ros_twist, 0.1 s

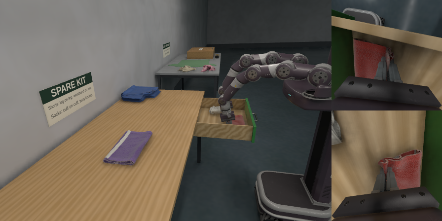R 471 -232 693, -27 0 -96, -96 0 27, 8. L 463 -12 694, -27 -1 -96, 96 1 -27, 9. Base. Camera 543 1388 1401, 25 -89 -38, -97 -25 -5

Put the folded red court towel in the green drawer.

right_twist: {linear: {x: 0.011, y: -0.001, z: 0.004}, angular: {x: 0.00, y: 0.00, z: 0.00}}
right_gripper: {position: 0.004}
left_twist: {linear: {x: 0.000, y: 0.000, z: 0.000}, angular: {x: 0.00, y: 0.00, z: 0.00}}
left_gripper: {position: 0.006}
cmd_vel: {linear: {x: 0.000, y: 0.000}, angular: {z: 0.00}}
